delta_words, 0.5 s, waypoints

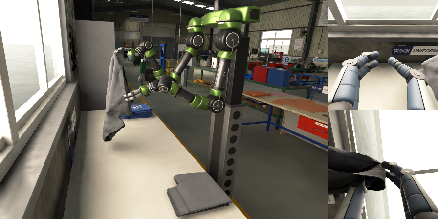R -314 65 1495, -81 -5 -58, 5 -100 3, 0, tips 0 -5 145, 12 5 148, -12 4 147. L -211 295 1235, -90 34 -28, -26 8 96, 21, tips 0 20 146, 12 -18 147, -12 -18 147. Base. Camera 746, 1 28 96, 100 -3 0

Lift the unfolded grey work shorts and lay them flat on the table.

R up 1 tipaway 0t500532478i500473484m500474485 L right 18 near 8 open 19t500510500i500489500m500489500 B500500500
